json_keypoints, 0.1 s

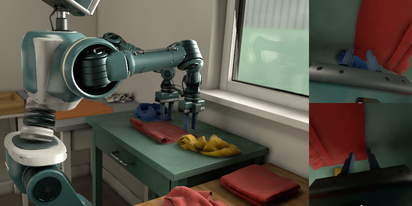R 555 -84 859, 1 0 -100, 100 1 1, 34. L 560 98 862, 1 1 -100, -100 -1 -1, 34. Base. Camera -340 -1106 1291, 55 80 -24, 83 -56 4
{"right": {"points": [554.1, -84.0, 978.7, 527.6, -83.9, 858.5, 581.7, -83.6, 858.8]}, "left": {"points": [559.0, 96.9, 981.7, 532.8, 97.7, 861.5, 586.8, 98.2, 861.9]}, "base": [0.0, 0.0, 0.000]}

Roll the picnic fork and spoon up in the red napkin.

{"right": {"points": [553.2, -83.8, 977.6, 526.6, -83.8, 857.5, 580.7, -83.4, 857.7]}, "left": {"points": [558.9, 97.0, 981.5, 532.6, 97.8, 861.4, 586.7, 98.4, 861.7]}}
